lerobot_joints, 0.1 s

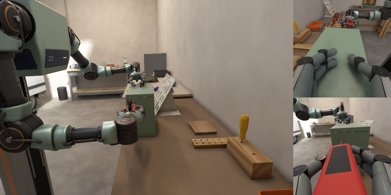R joints -4 3 95 90 -85 1, 413 -20 211, 8 100 -4, 100 -8 0, 36, tips 0 -28 144, 12 23 146, -12 26 146. L joints 10 46 83 114 -96 1, 453 298 270, 1 -93 -36, -100 0 -4, 21, tips 0 20 145, 12 -18 147, -12 -17 146. Torso joints 775. Base. Camera 423 -758 458, 8 96 -25, 100 -9 -4
{"right_j1.pos": -3.6, "right_j2.pos": 2.7, "right_j3.pos": 95.0, "right_j4.pos": 90.2, "right_j5.pos": -85.4, "right_j6.pos": 1.4, "right_grip.pos": 28, "right_thumb_x.pos": 0.0, "right_thumb_y.pos": -28.2, "right_thumb_z.pos": 144.3, "right_index_x.pos": 11.5, "right_index_y.pos": 23.1, "right_index_z.pos": 146.2, "right_middle_x.pos": -11.5, "right_middle_y.pos": 26.1, "right_middle_z.pos": 145.8, "left_j1.pos": 9.7, "left_j2.pos": 45.8, "left_j3.pos": 82.7, "left_j4.pos": 114.3, "left_j5.pos": -95.7, "left_j6.pos": 0.6, "left_grip.pos": 17, "left_thumb_x.pos": 0.0, "left_thumb_y.pos": 20.1, "left_thumb_z.pos": 145.3, "left_index_x.pos": 11.5, "left_index_y.pos": -18.4, "left_index_z.pos": 146.6, "left_middle_x.pos": -11.5, "left_middle_y.pos": -17.4, "left_middle_z.pos": 145.8, "t1.pos": 775.4, "forward.pos": 0.0, "left.pos": 0.0, "turn_left.pos": 0.0}

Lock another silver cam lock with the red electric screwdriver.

{"right_j1.pos": -3.4, "right_j2.pos": 2.2, "right_j3.pos": 95.1, "right_j4.pos": 89.6, "right_j5.pos": -85.5, "right_j6.pos": 1.8, "right_grip.pos": 17, "right_thumb_x.pos": 0.0, "right_thumb_y.pos": 3.6, "right_thumb_z.pos": 130.6, "right_index_x.pos": 11.5, "right_index_y.pos": -3.2, "right_index_z.pos": 136.0, "right_middle_x.pos": -11.5, "right_middle_y.pos": 3.1, "right_middle_z.pos": 137.8, "left_j1.pos": 10.0, "left_j2.pos": 44.5, "left_j3.pos": 81.6, "left_j4.pos": 112.1, "left_j5.pos": -96.9, "left_j6.pos": 1.4, "left_grip.pos": 19, "left_thumb_x.pos": 0.0, "left_thumb_y.pos": 20.6, "left_thumb_z.pos": 145.5, "left_index_x.pos": 11.5, "left_index_y.pos": -18.5, "left_index_z.pos": 146.9, "left_middle_x.pos": -11.5, "left_middle_y.pos": -22.4, "left_middle_z.pos": 149.8, "t1.pos": 774.5, "forward.pos": -0.1, "left.pos": 0.0, "turn_left.pos": 0.0}
